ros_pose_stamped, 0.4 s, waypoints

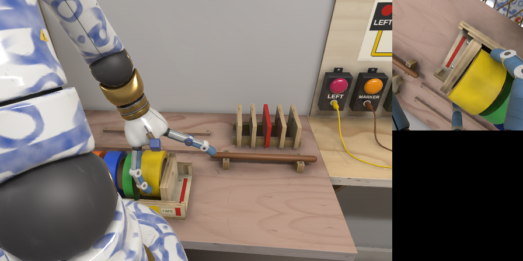R 354 -28 91, 0 -30 -95, 0 95 -30, 142, tips 0 -112 126, 56 31 146, -56 31 146. Base. Camera -113 -163 527, 81 11 -58, 11 -99 -4
pose: {position: {x: 0.3536, y: -0.0280, z: 0.0911}, orientation: {x: -0.001, y: 0.988, z: -0.152, w: 0.001}}
gripper: {position: 0.1421}
thumb: {thumb_x: 0.0000, thumb_y: -0.1116, thumb_z: 0.1261}
index: {index_x: 0.0563, index_y: 0.0312, index_z: 0.1458}
middle: {middle_x: -0.0563, middle_y: 0.0308, middle_z: 0.1458}
base: {forward: 0.0000, left: 0.0000, turn_left: 0.000}

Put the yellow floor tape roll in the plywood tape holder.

pose: {position: {x: 0.3534, y: -0.0287, z: 0.0847}, orientation: {x: -0.001, y: 0.989, z: -0.151, w: 0.001}}
gripper: {position: 0.1294}
thumb: {thumb_x: 0.0000, thumb_y: -0.1108, thumb_z: 0.1266}
index: {index_x: 0.0378, index_y: 0.0286, index_z: 0.1459}
middle: {middle_x: -0.0366, middle_y: 0.0277, middle_z: 0.1459}
base: {forward: -0.0001, left: 0.0001, turn_left: 0.000}
